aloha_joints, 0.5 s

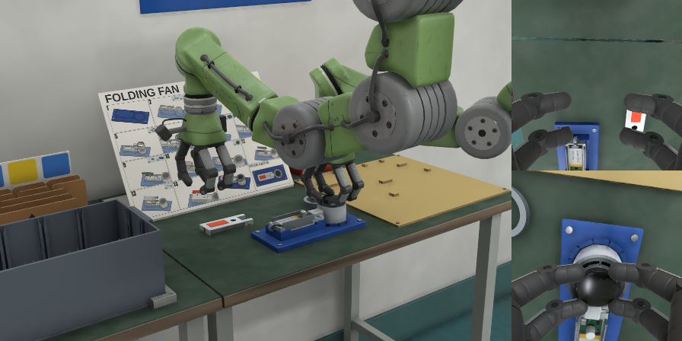R joints -14 -19 53 74 127 138 -35, 443 -110 832, 0 -1 -100, -100 6 0, 20, tips 18 -17 130, 18 18 131, -18 18 131, -18 -17 131. L joints -6 1 57 56 119 149 -67, 538 148 909, 0 0 -100, 98 -21 0, 45, tips 19 31 131, 18 -30 131, -18 -30 130, -18 30 131. Torso joints 717. Base. Camera -369 913 1327, 68 -67 -31, -71 -70 -3
[-0.109, 0.016, 0.987, 0.973, 2.078, 2.598, -1.171, 0.36, 0.019, 0.031, 0.131, 0.018, -0.030, 0.131, -0.018, -0.030, 0.130, -0.018, 0.030, 0.131, -0.242, -0.335, 0.933, 1.284, 2.224, 2.401, -0.608, 0.16, 0.018, -0.017, 0.130, 0.018, 0.018, 0.131, -0.018, 0.018, 0.131, -0.018, -0.017, 0.131, 0.717, 0.000, 0.000, 0.000]

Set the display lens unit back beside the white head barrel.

[-0.109, 0.018, 0.986, 0.972, 2.078, 2.597, -1.170, 0.36, 0.019, 0.030, 0.131, 0.018, -0.030, 0.130, -0.018, -0.030, 0.130, -0.018, 0.030, 0.130, -0.241, -0.330, 0.919, 1.286, 2.235, 2.386, -0.597, 0.17, 0.019, -0.019, 0.130, 0.018, 0.019, 0.131, -0.018, 0.019, 0.130, -0.018, -0.018, 0.131, 0.717, 0.000, 0.000, 0.000]
